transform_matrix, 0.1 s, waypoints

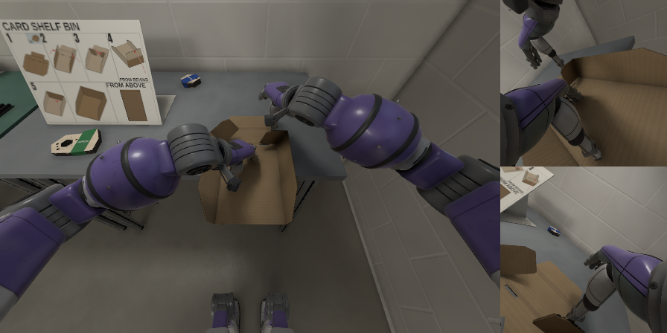R 595 -55 951, 36 11 -93, 89 27 38, 96, tips 16 -11 123, 21 106 124, 4 107 125, -12 107 122. L 428 20 875, 3 -1 -100, -82 57 -3, 96, tips 15 13 122, 21 -106 124, 4 -107 125, -12 -107 122. Base. Head 0 55. Camera 165 1 1276, 58 0 -82, 0 -100 0
right matrix: -0.291 0.886 0.362 0.595 0.957 0.270 0.110 -0.055 0.000 0.378 -0.926 0.951; gripper: 0.096; thumb: 0.016 -0.011 0.123; index: 0.021 0.106 0.124; middle: 0.004 0.107 0.125; ring: -0.012 0.107 0.122
left matrix: -0.573 -0.819 0.032 0.428 -0.819 0.573 -0.013 0.020 -0.008 -0.034 -0.999 0.875; gripper: 0.096; thumb: 0.015 0.013 0.122; index: 0.021 -0.106 0.124; middle: 0.004 -0.107 0.125; ring: -0.012 -0.107 0.122
base: 0.000 0.000 0.000
head: 0.000 0.959

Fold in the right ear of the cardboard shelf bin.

right matrix: -0.291 0.889 0.354 0.578 0.957 0.271 0.107 -0.061 -0.001 0.370 -0.929 0.947; thumb: 0.016 -0.012 0.123; index: 0.021 0.105 0.124; middle: 0.004 0.107 0.126; ring: -0.013 0.107 0.122
left matrix: -0.576 -0.817 0.018 0.429 -0.818 0.576 -0.008 0.020 -0.004 -0.019 -1.000 0.864; thumb: 0.015 0.007 0.124; middle: 0.006 -0.109 0.126; ring: -0.013 -0.107 0.122
head: 0.001 0.952
